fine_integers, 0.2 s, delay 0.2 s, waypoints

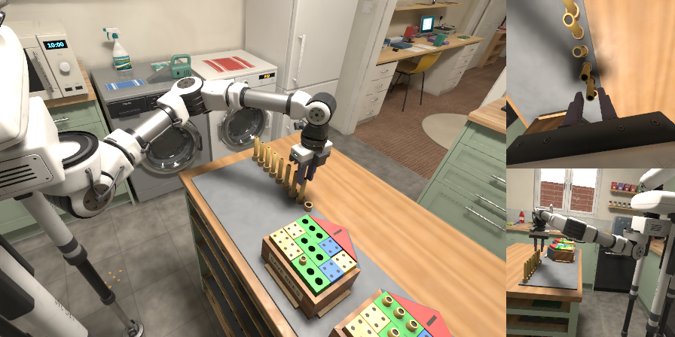R 776 -155 109, 0 0 -100, 100 -1 0, 27. Base. Camera 316 -536 606, 45 63 -63, 83 -55 4
77550,-15463,10852,-22355,-22038,22,2706,0,0,0

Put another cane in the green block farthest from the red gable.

77549,-15470,11130,-22522,-21930,66,743,32,-43,5
